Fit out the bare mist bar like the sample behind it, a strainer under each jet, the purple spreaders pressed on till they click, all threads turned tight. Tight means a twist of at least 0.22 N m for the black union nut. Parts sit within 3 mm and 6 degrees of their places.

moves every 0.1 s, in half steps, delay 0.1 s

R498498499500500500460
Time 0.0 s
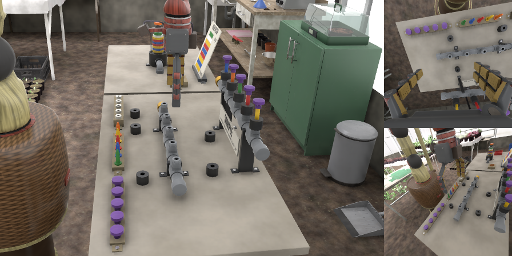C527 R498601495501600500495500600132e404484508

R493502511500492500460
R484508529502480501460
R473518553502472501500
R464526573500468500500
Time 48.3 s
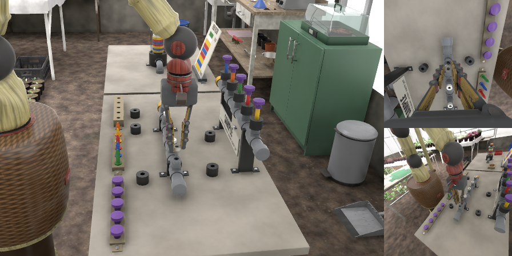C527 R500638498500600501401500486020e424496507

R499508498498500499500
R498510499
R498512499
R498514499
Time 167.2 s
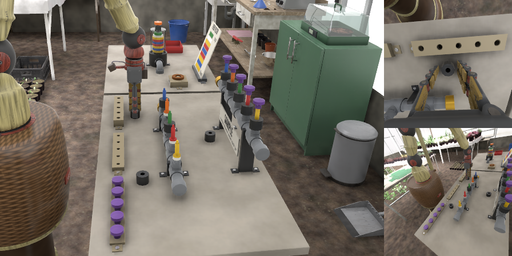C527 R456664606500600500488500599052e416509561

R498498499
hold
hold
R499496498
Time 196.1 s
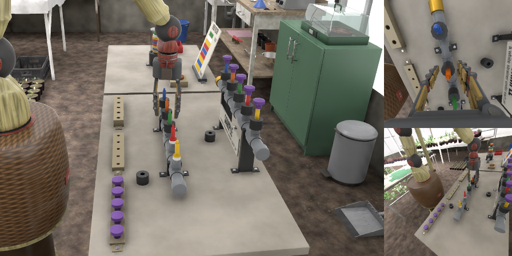C527 R488646568500600501600500499052e423500537

R499486498
R499472498500498500500
R499456498501486498500
R498446499501470496500
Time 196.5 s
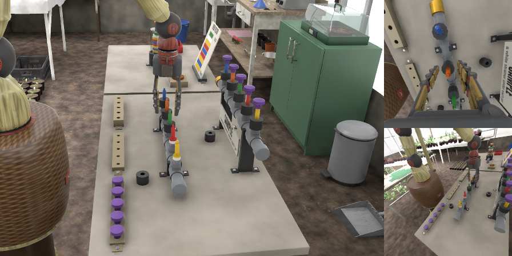C527 R489643568500600501600500501052e421499536

R498436499502450494500
R503432497500436494500
R524442494500430494500
R550464491500428494500
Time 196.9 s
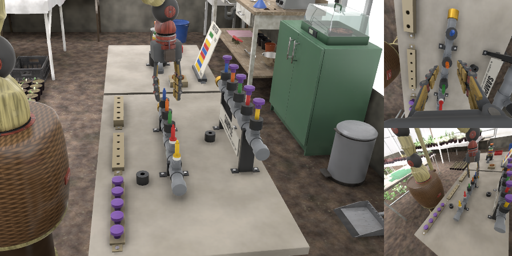C527 R489630568505600502592495539052e414494533

R575506489498428493500
R590538487496428491500
R593558486496428491500
R589560487496430491500
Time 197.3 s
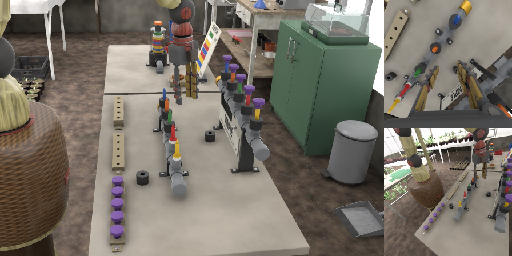C527 R506633566508600503558492581052e422497533

R578560486495430488500
R565558489495428486500
R548556490493430486500
R533552492493432488500
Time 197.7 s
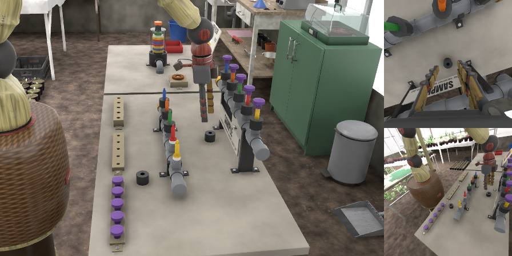C527 R523646564513599505509494599052e436508535

R518544496492444490500
R507534498494458492500
R501520498497474495500
R499508498499488496500
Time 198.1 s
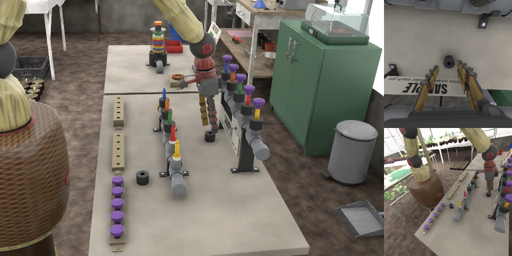C527 R527656564517598506471499596052e442514536

R499500498
hold
hold
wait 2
R494504500
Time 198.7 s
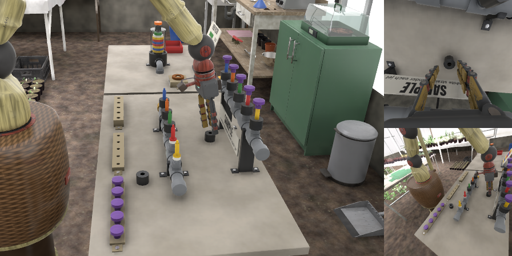C527 R527657564518598506469500595052e442515536

R491512502
R493520502
R496522501
R498520499
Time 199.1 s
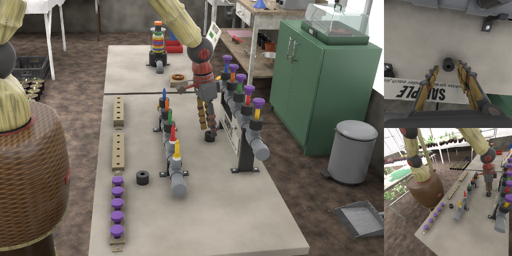C527 R526660564518598506469500595052e443516537

R498516499500500500476
R498508499
R496502499
R499498498
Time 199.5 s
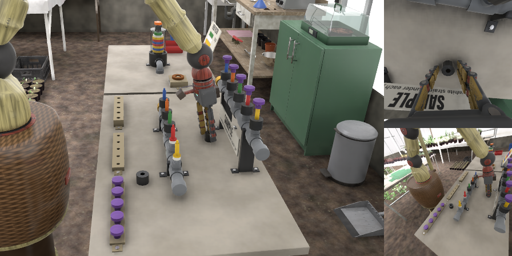C527 R526664565517598506469500595052e445519538

hold
hold
hold
hold
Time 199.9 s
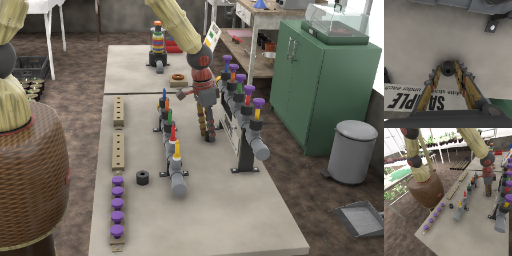C527 R526664565518598506469500595035e445519538

hold
hold
R498488499500500500490
R499478498500496500500
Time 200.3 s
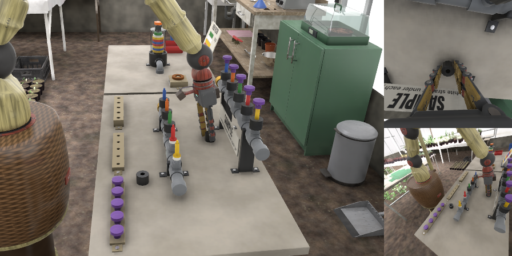C527 R526664565518598506469500595035e445519538

R495468495498486501500
R490460489497472503500
R483448479495454505500
R476438467492438506500
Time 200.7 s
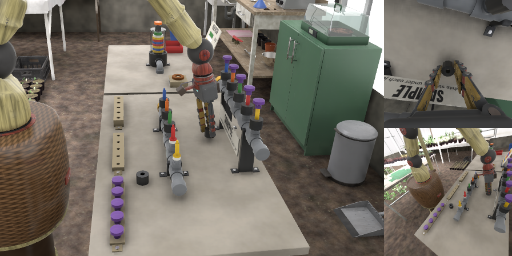C527 R525659564516598506459501591035e443515536

R465438453490422506500
R459440443490412508500
R455444438492408508500
R455448436495406509500
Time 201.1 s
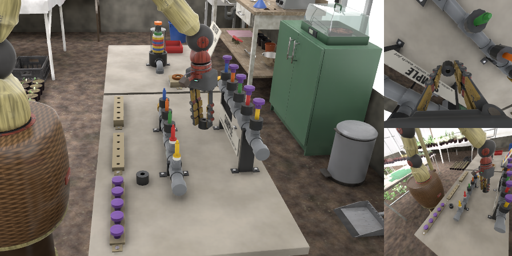C527 R519646555509599506417504556035e436507530

R455452436497404510500
R453452436497404510500
R453450436500406508500
R453450436504406509500
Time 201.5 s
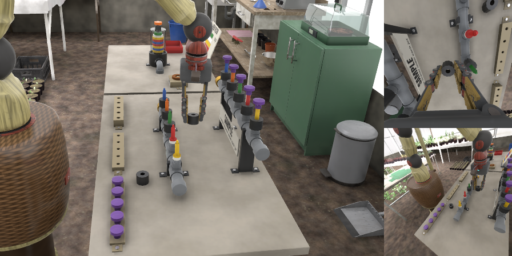C527 R510636541499600506401500489035e429500523

R456454439506406510500
R459460443508408508500
R464470451510418509500
R470480459509430506500
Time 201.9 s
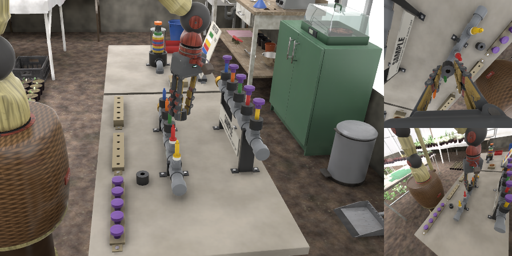C527 R500627529489599506431497428035e423496517

R476494467507444506500
R482502476507460504500
R489506487505476503500
R495504495502488501500
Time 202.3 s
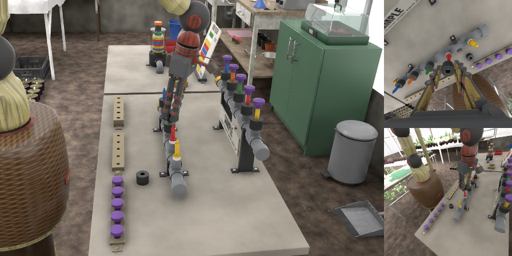C527 R495625522483598506467499406035e422495515

R499500498
hold
R497496497500500500500
hold
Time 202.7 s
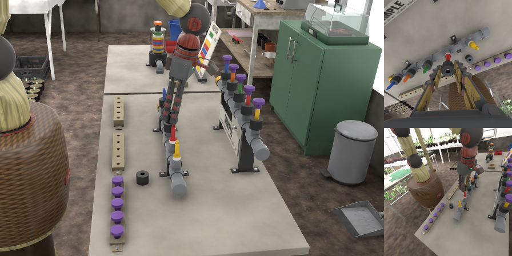C527 R495626521482598505472500404035e423495515

hold
hold
R502500499
R507502496
R507504496
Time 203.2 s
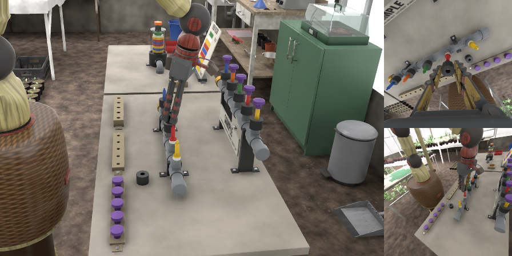C527 R495626521482598505472500404035e423496515

R503508497
R499518498
R497528497
R497532497
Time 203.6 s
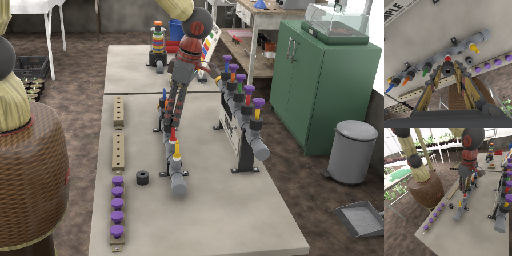C527 R497629520482598505472500404035e426497515

R498532499
R498532499
R498530499
R497528497
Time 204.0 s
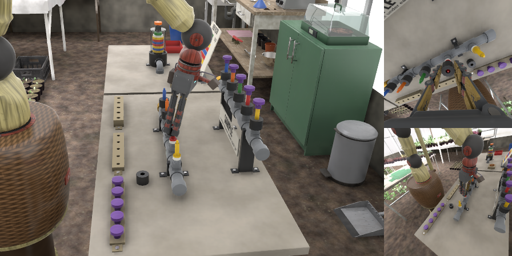C527 R497637520482598505472500404035e429500515

R497522497
R499518498
R498512499
R498510499
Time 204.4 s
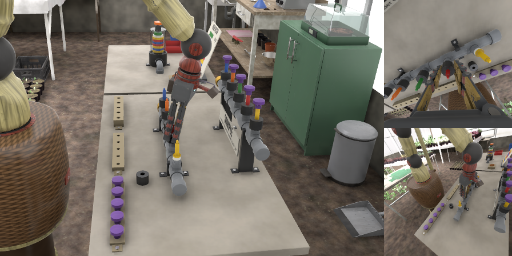C527 R497642520482598505472500404035e432503515

R498506499
R497504497
hold
hold
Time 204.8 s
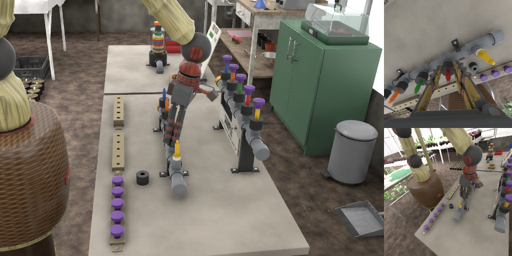C527 R497644521481598505472500404035e433504515

R499496498
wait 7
R499496498500500500510
R499496498500500500508
hold
hold
R496498499
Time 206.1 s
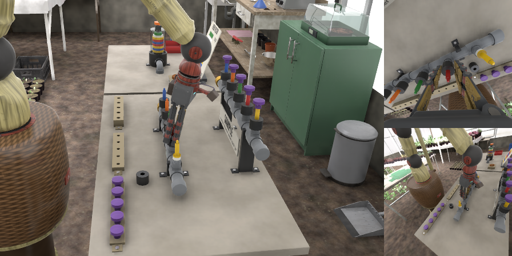C527 R497644521482598505472500404039e433503515

hold
R496498499499500498500
R496498499497500489500
R494500498493500479500
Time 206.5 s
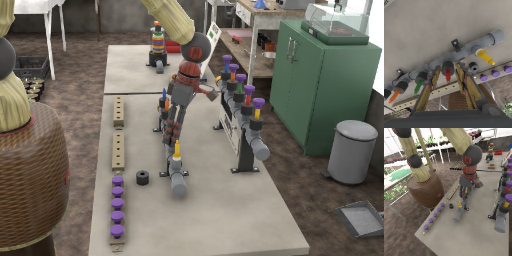C527 R497644521482598505472500404043e433503515

R494498498492500475500
R494498500494500478500
R498498501497500487500
hold
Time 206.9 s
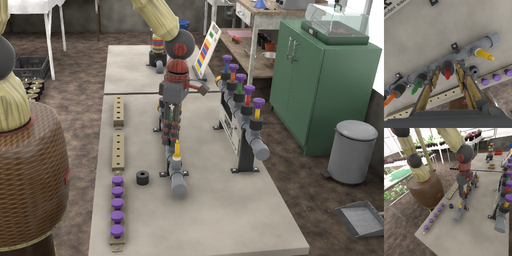C527 R496645521498600500472500404043e425499516

hold
R499498498500500500485
R497496497
hold
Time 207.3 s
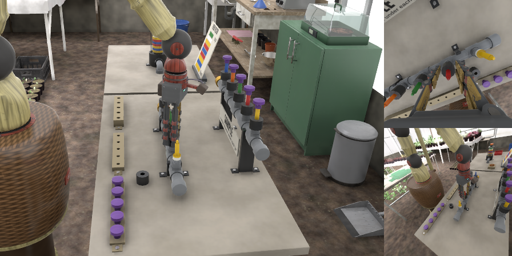C527 R496645521500600500472500404043e424499516

hold
hold
hold
hold
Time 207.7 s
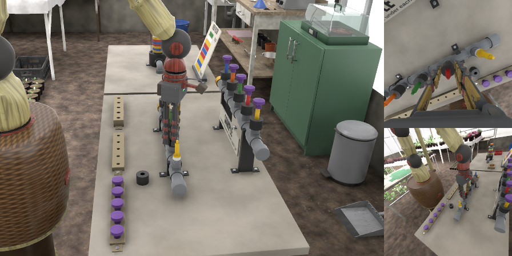C527 R496645521500600500472500404035e424499516

hold
R499498498500500500490
hold
hold
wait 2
